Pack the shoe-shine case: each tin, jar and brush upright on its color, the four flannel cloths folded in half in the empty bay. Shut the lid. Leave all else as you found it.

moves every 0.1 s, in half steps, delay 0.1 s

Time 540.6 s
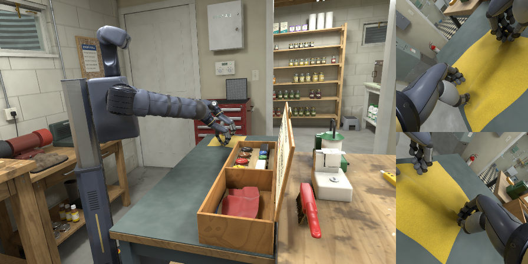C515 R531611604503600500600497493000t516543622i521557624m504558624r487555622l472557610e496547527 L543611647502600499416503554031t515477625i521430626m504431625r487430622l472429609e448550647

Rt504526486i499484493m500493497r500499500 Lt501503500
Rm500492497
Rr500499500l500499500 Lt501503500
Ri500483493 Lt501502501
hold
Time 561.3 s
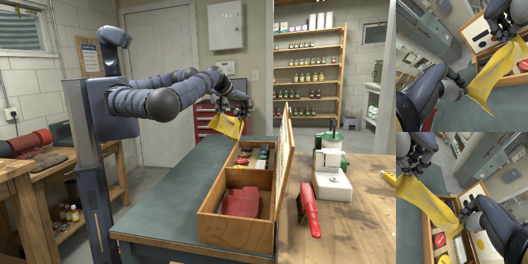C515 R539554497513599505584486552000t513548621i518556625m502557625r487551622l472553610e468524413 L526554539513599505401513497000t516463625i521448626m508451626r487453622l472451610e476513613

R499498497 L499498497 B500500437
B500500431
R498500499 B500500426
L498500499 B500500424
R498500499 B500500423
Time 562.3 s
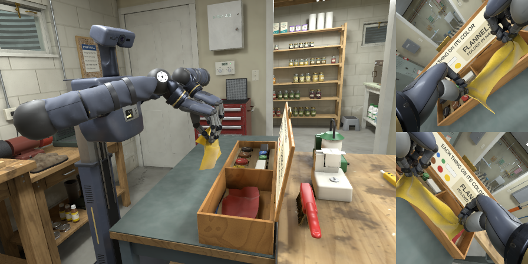C515 R500554426514599498599486501000t513548621i518556625m502557625r487551622l472553610e395524391 L510553469514599498413513548000t517463625i521448626m508451626r487453622l472451610e506513557

R503500504 B500500454
B500500464
L503500504 B500500475
B500500486
R503500504 L503500504
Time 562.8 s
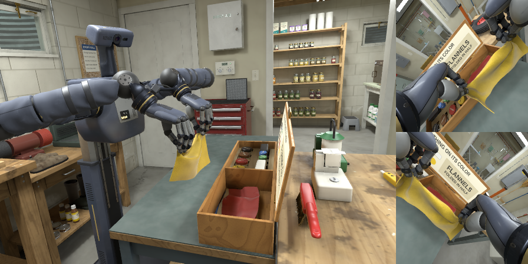C515 R483554412513599496598486487000t513548621i518556625m502557625r487551622l472553610e378525392 L500553453514599496421513560000t517463625i521448626m508451626r487453622l472451610e508513543

hold
hold
hold
hold
hold
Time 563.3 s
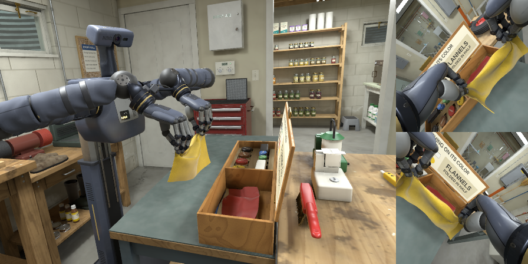C515 R483554412513599496598486487000t513548621i518556625m502557625r487551622l472553610e378525392 L500554453513599496421513560000t517463625i521448626m508451626r487453622l472451610e508513544

hold
hold
hold
hold
hold
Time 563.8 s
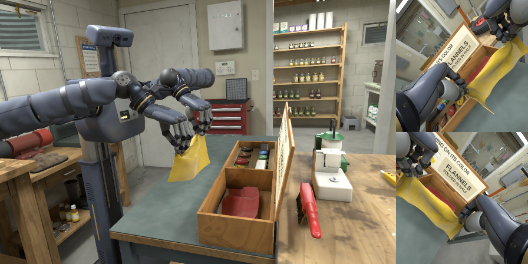C515 R484554413513599496598486487000t513548621i518556625m502557625r487551622l472553610e378525392 L500554453513599496421513560000t517463625i521448626m508451626r487453622l472451610e508513544

hold
hold
R504500500 L504500500500502500500
R509502500 L507502499
R514502499498498499500 L514502499501506498500
R520502497 L520502497501508498500
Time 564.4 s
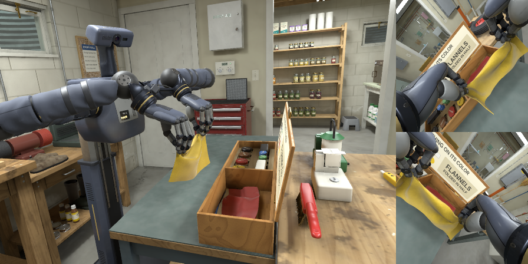C515 R485554412513599495598486487000t513548621i518556625m502557625r487551622l472553610e379525392 L501554453514599496422513561000t517463625i521448626m508451626r487453622l472451610e508513544

R525504495499496497500 L524504497501510498500
R528504495 L529504497499510497500
R530504495498496499500 L529504497499510497500i498523489
R530504495498496499500 L529506497501512498500
R530506495499498497500 L530506495501512498500
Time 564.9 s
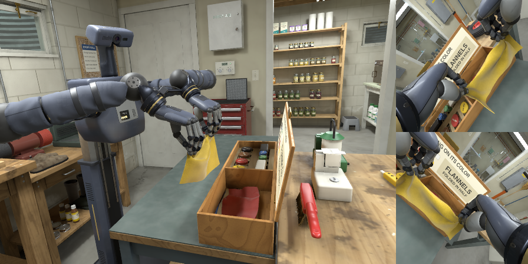C515 R493555411515599495598485491000t513548621i518556625m502557625r487551622l472553610e386525391 L509555452515599495430515570000t517463625i521448626m508451626r487453622l472451610e510516548

R530508495499498497500 L528506495501510498500
R528508495499498497500 L527508496502510496500
R528508495499498497500 L527508496500510496500
R528508495 L528508495499508497500
R528510495499500497500 L530510495501508498500
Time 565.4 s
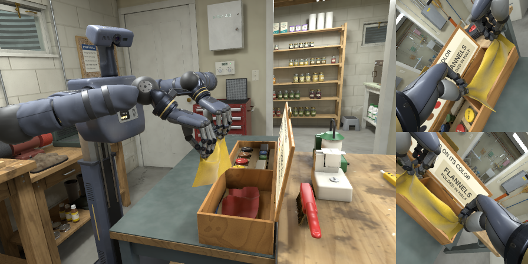C515 R501557409517598495598483493000t513548621i518556625m502557625r487551622l472553610e393526392 L517557450518598494437516576000t517463625i521448626m508451626r487453622l472451610e511518551

R527510492497500496500 L530512495501508498500e502502508
R528510495 L528510495499508497500
R528512495 L526510494499508497500
R526512494499500497500 L525512495501508498500
R523510494 L524510497501506498500
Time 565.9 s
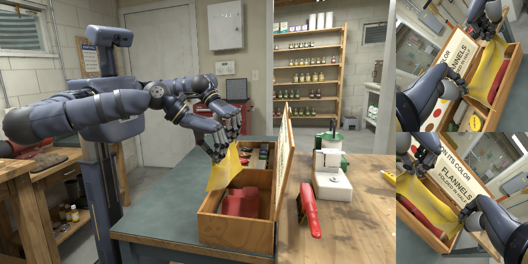C515 R509561407519598494598481493000t513548621i518556625m502557625r487551622l472553610e399528393 L525561448519598494443516581000t517463625i521448626m508451626r487453622l472451610e512520552

R520508497 L520508497499504497500
R514504496 L515506497499504497500
R508502498499502497500 L510504498
hold
R500500500500500500500
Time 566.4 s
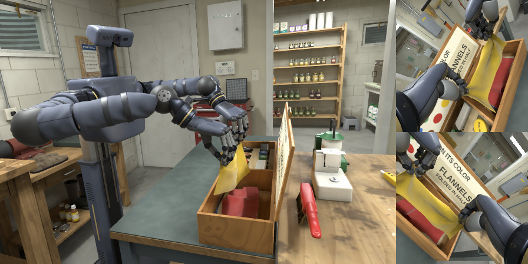C515 R513562407520598493598480493000t513548621i518556625m502557625r487551622l472553610e401529393 L528562448520598493446517582000t517463625i521448626m508451626r487453622l472451610e512521552

R500500500
hold
hold
hold
hold
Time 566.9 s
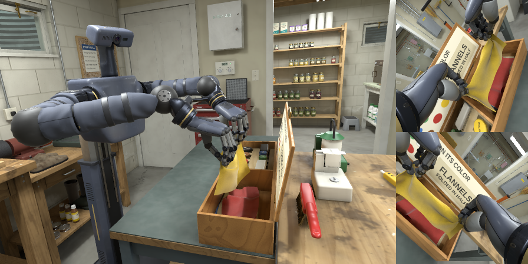C515 R513562407520598494598480493000t513548621i518556625m502557625r487551622l472553610e402529393 L528562448520598493446517582000t517463625i521448626m508451626r487453622l472451610e512521552

hold
hold
hold
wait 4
R497502501 L497500501
L496502503
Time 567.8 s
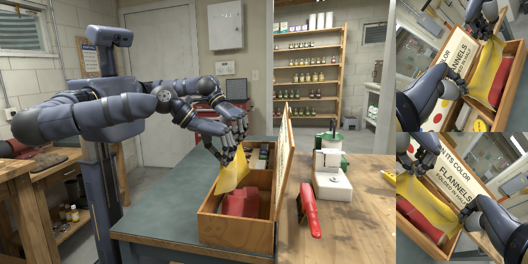C515 R512562407520598494598480493000t513548621i518556625m502557625r487551622l472553610e401529393 L528562448520598493446517582000t517463625i521448626m508451626r487453622l472451610e512521552

R495506502 L494506503
R492508502 L491508504
R491510504 L486510506502502501500
R488510505 L486512506
R488512505 L486512506
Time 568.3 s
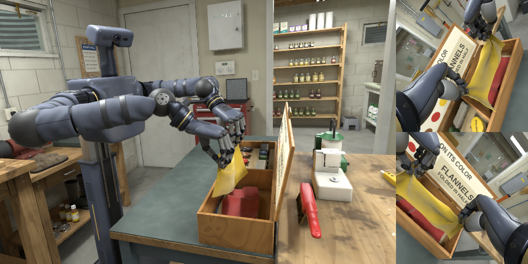C515 R510565408520598494598480493000t513548621i518556625m502557625r487551622l472553610e399530393 L525565449520598494446516583000t517463625i521448626m508451626r487453622l472451610e512522553

R488512505 L485512508
R488512505 L485512508
R488512505 L486512506
R488512505 L487512507
R488514505 L487514507
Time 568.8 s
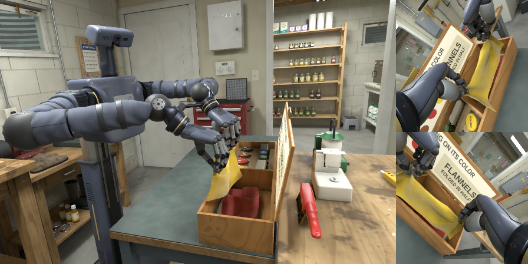C515 R507568409520598494598480493000t513548621i518556625m502557625r487551622l472553610e396531392 L521568450520598494446516583000t517463625i521448626m508451626r487453622l472451610e513524554

R489516503 L486514506
R491516504 L486514504e500500500
R492518502e494496499 L489516503
R493518501e494496499 L489516503
R495516502e496502500 L491516504
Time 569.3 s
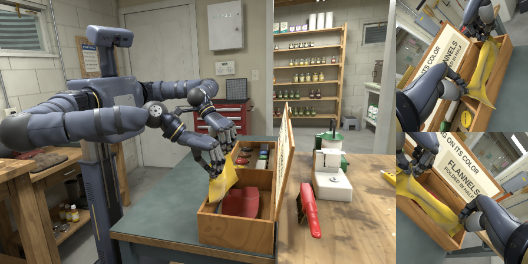C515 R505572410520598494598480493000t513548621i518556625m502557625r487551622l472553610e394531392 L518572451520598494446516583000t517463625i521448626m508451626r487453622l472451610e513525554

R494518503e496506500 L491516504
R494516503e491510500 L489518503
R493518501e491510500 L489518503
R496518500 L491516504
R496518500 L494516503
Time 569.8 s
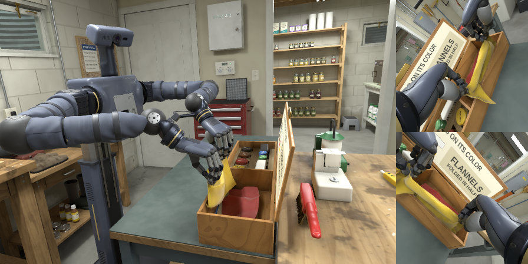C515 R503577410520598494598480493000t513548621i518556625m502557625r487551622l472553610e393533392 L516577452520598494446516583000t517463625i521448626m508451626r487453622l472451610e513527554

R501516498 L500514500
R505518496 L506512497
R506512497 L514510494
R504506497 L517506493
R504502497 L517504493
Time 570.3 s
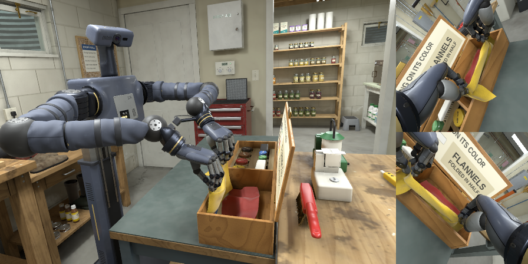C515 R504581410520598494598480493000t513548621i518556625m502557625r487551622l472553610e393535392 L518580451520598494446516583000t517463625i521448626m508451626r487453622l472451610e513530554

R504504497 L517504493
R506506497 L517506493
R507508495 L517506493
R510510494 L515508492
R513512493 L515510492
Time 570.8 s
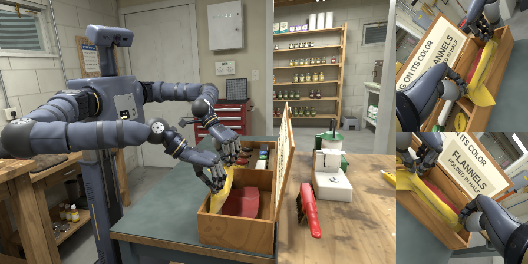C515 R506583408520598494598480493000t513548621i518556625m502557625r487551622l472553610e395536393 L522582449520598494446516583000t517463625i521448626m508451626r487453622l472451610e512531552

R513512493 L513512493
R514512494 L512512495
R515512492 L512512495
R513510493 L512512495
R512508495 L510510494
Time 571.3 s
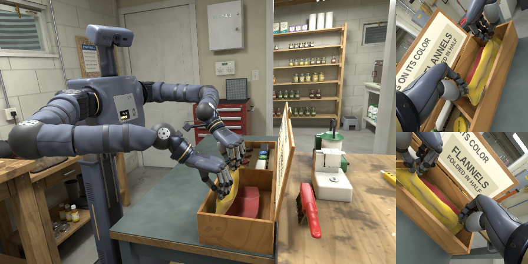C515 R510587406520598494598480493000t513548621i518556625m502557625r487551622l472553610e398537393 L526585447520598494446516583000t517463625i521448626m508451626r487453622l472451610e512533551

R510508494 L509508496
R507506495498500499500 L506506497
R505504498 L503504499
hold
L500500500
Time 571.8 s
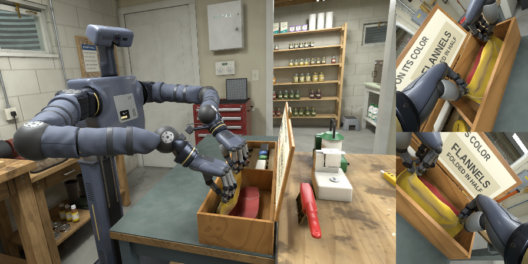C515 R512588405520598493598480493000t513548621i518556625m502557625r487551622l472553610e400538394 L527587446520598494446516583000t517463625i521448626m508451626r487453622l472451610e511534550

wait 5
L500498500
hold
hold
hold
R500500500 L500500500
R501502498 L501502498
R504504497 L503504499
R505506498 L505506498
R508506498 L508508498
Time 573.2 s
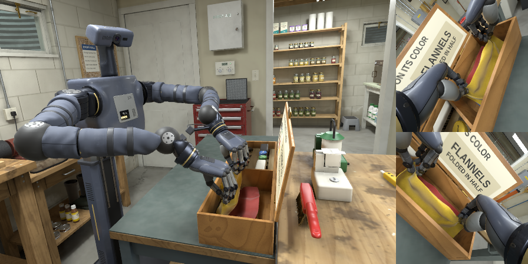C515 R513589405520598493598480493000t513548621i518556625m502557625r487551622l472553610e401538394 L528588446520598494446516583000t517463625i521448626m508451626r487453622l472451610e511535550

R508506498 L508508498
R506508497 L508508498
R506508497 L506506497
R506506497 L506506497
R506506497 L507508499
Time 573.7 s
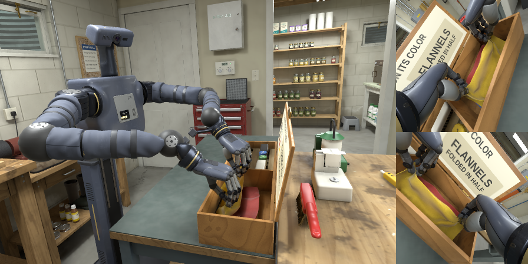C515 R514591404520598493598480493000t513548621i518556625m502557625r487551622l472553610e403539394 L530590445520598494446516583000t517463625i521448626m508451626r487453622l472451610e511536549

R506506497 L507508499e500496500
R508506498 L508508498
R508506498 L508506498
R506508497 L506508497
R506508497502500501500 L506508497
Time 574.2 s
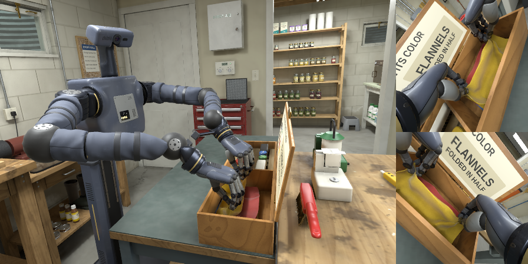C515 R517593403520598493598480493000t513548621i518556625m502557625r487551622l472553610e405540395 L532592444520598494446516583000t517463625i521448626m508451626r487453622l472451610e510536548

R506506497 L507508499
R506506497 L507508499497498501500
R506508497 L505508498
R506508497 L506508497
R506506497 L506508497500498500500
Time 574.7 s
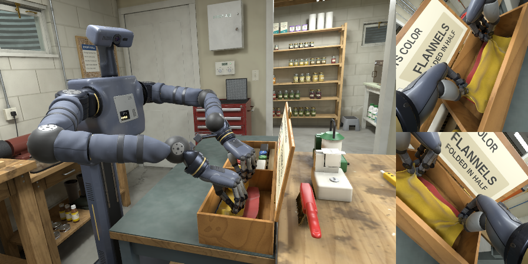C515 R519595402519598494598480493000t513548621i518556625m502557625r487551622l472553610e407541396 L534594443519598493446517582000t517463625i521448626m508451626r487453622l472451610e510538547

R505506498 L506508497
R505508498 L505508498500498500500
R506508497 L507508499
R506508497 L507508499500498500500
R505508498 L505510498
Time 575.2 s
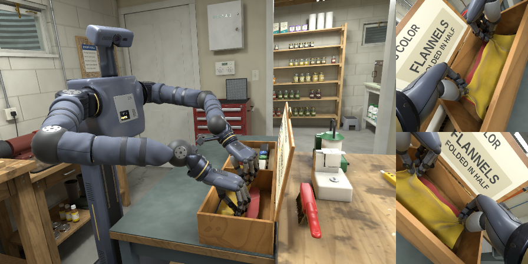C515 R520597401519598494598480493000t513548621i518556625m502557625r487551622l472553610e409542397 L536597443519598493444516581000t517463625i521448626m508451626r487453622l472451610e509540545

R505508498 L504510497498498499500
R506508497 L506508497498498499500
R506508497 L506508497500498500500
R505508498 L504506497500498500500
R503506499 L503506499
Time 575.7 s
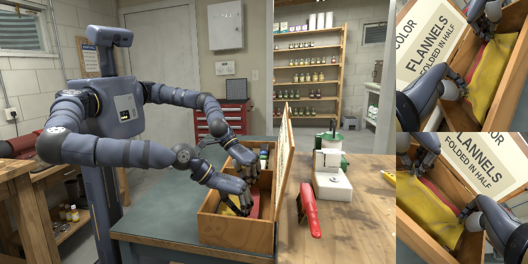C515 R522600401519598494598480493000t513548621i518556625m502557625r487551622l472553610e410543397 L537599442520598493442517580000t517463625i521448626m508451626r487453622l472451610e508541544

R501502498 L503504499
hold
R500500500
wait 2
L502500501500498500500
R502500501 L502500501500496500500
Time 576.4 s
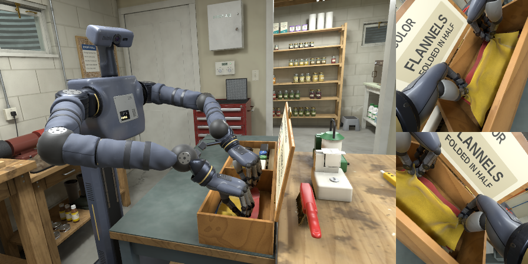C515 R522600401519598494598480493000t513548621i518556625m502557625r487551622l472553610e411543397 L538600441520598493442517580000t517463625i521448626m508451626r487453622l472451610e508542544

R503502499 L502502501499494502500
R504504497 L503504499497490501500
R505506498 L505506498497488501500
R507508499 L505508498497486501500
R507508499 L505508498497484501500
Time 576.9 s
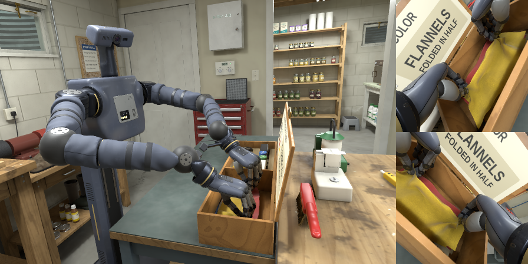C515 R523601400519598494598480493000t513548621i518556625m502557625r487551622l472553610e412544398 L539601441519598493434518573000t517463625i521448626m508451626r487453622l472451610e507543542

R508508498498500499500 L505508498497482501500
R506506497 L507508499497484501500
R504506497 L504508500497486501500
R503506499 L503506499498488499500
R504504500 L503504499498492499500
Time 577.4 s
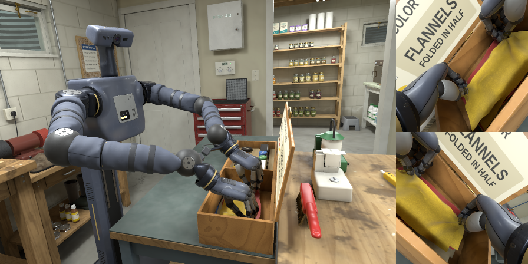C515 R525603400520598493598480493000t513548621i518556625m502557625r487551622l472553610e413544399 L540603441519598494425519563000t517463625i521448626m508451626r487453622l472451610e505545540

hold
L502500501500498500500
R500500500
hold
hold
Rt506522488i502482492m502491495r500501500l500501500 Lt503465483i497520491m497511494r500498500l500499500
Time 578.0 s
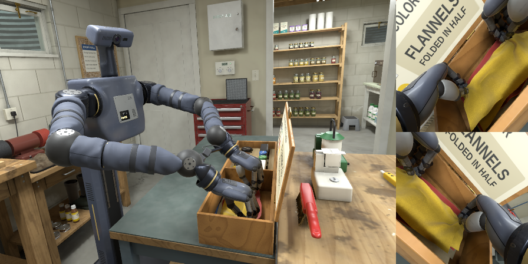C515 R525604400520598493598480493000t513548621i518556625m502557625r487551622l472553610e414545399 L541604441520598494423519561000t517463625i521448626m508451626r487453622l472451610e505546539

Rt504508496i502491496m502497498r500506500l500506500 L500500500t501479491i499507497m496500498r500493500l499493501
Rt502489502i502504499m502504499r500507500l500509500 Lt499499498i500494499m496491499r499486500l499487501
Rt500481503i500508500m501507500r500512500l500511500 Lt498508499i499487499m497488499r500485500l499483500
R500500500t501479504i500508500m500507500r500508500l500507500 Lt498511500i499487499m498487499r501491500l501491499
Rt500487502r500507500l501506500 Lr501493500l501495499
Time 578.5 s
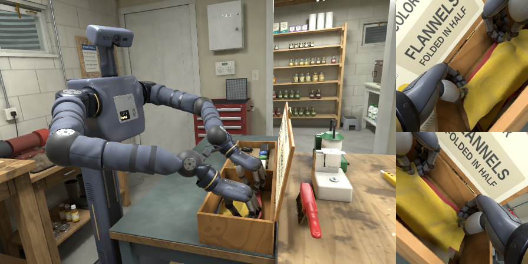C515 R525604400520598493598480493016t515532624i521563625m504564625r487562622l472564610e414545399 L541604441520598494423519561015t515468624i521438625m505438625r487438622l471435610e505546539

Rt500496500i500502500m500502500 Lt500503500i500497500m499496500l501497499
hold
Rt500501500m500499500 L500500500t500499500m500501500
R500502500 L500502500
hold
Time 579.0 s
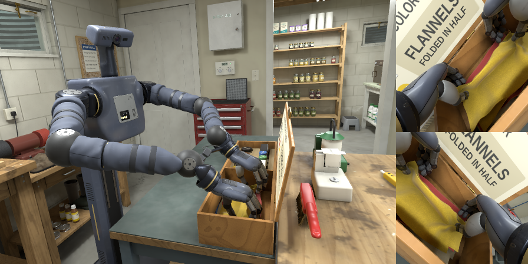C515 R525604400520598493598480493022t515528624i521565625m504565625r487565622l473567610e414545399 L541604441520598494423519561022t515471624i521435625m504435625r488434622l472432609e505546539

R500502500 L501502498499502502500
R502502501 L501502498
R503502499500502500500 L500502500e501492498
R501502498 L500502500e500494496
hold
